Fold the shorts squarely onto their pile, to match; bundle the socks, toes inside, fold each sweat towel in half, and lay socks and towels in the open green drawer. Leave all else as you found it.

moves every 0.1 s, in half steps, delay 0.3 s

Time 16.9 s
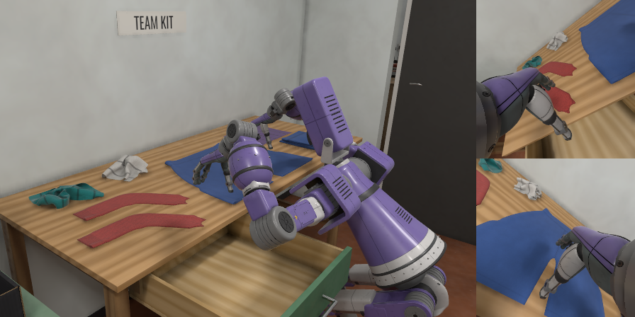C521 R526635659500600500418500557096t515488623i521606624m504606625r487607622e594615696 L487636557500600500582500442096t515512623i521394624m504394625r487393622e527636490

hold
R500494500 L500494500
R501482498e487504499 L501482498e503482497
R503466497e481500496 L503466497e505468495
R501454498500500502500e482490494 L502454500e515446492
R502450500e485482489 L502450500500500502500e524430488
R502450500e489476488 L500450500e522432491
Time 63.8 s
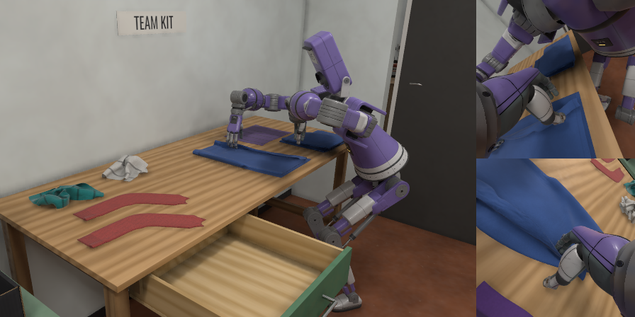C521 R508665759513594531464534413068t515505625i521589625m504589626r487589621e555627820 L576646710500600501466501406041t515481624i521425625m504425625r487425621e588591618

R515500538
R514498536
R512488532
R510476526
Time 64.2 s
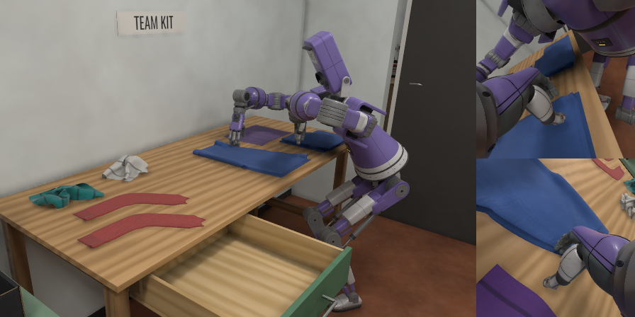C521 R510665766513594531464534413068t515505625i521589625m504589626r487589621e561626825 L576646710500600501466501406041t515481624i521425625m504425625r487425621e588591618

R508468519
R507462513
R504460507
R503462505e498482500
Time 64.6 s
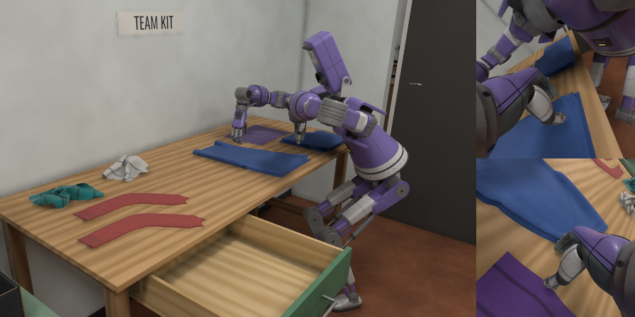C521 R513662773513594531464534413068t515505625i521589625m504589626r487589621e564624829 L576646710500600501466501406041t515481624i521425625m504425625r487425621e588591618

R501468504
R501476504
hold
R500496500
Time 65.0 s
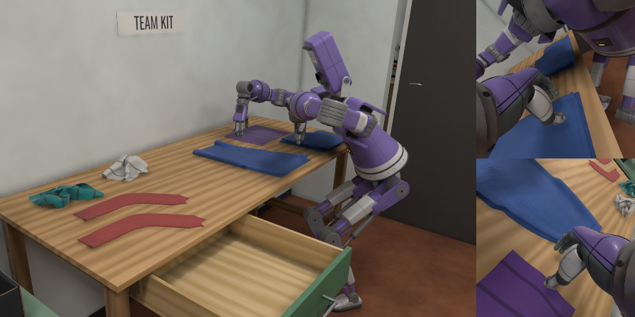C521 R514654774513594532464534413068t515505625i521589625m504589626r487589621e564621829 L576646710500600501466501406041t515481624i521425625m504425625r487425621e588591618

hold
hold
hold
B499502498
B498504495
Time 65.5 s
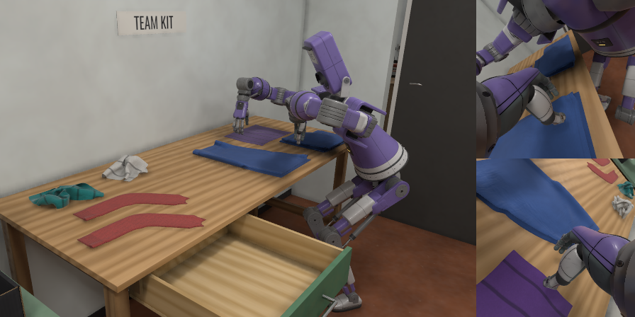C521 R514651775513594532464534413068t515505625i521589625m504589626r487589621e564621829 L576646710500600501466501406041t515481624i521425625m504425625r487425621e588591618

B496507492
B495511489
B494514486
B492518482
B490520479
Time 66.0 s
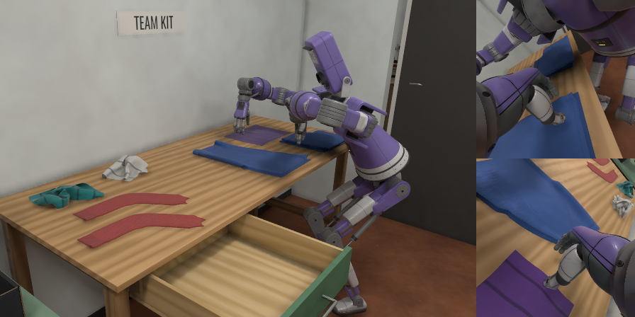C521 R516652775514594531462534414068t515505625i521589625m504589626r487589621e568621828 L578646709500600501464500407041t515481624i521425625m504425625r487425621e588591617

B489523476
B489525473
B488528470
B487530468
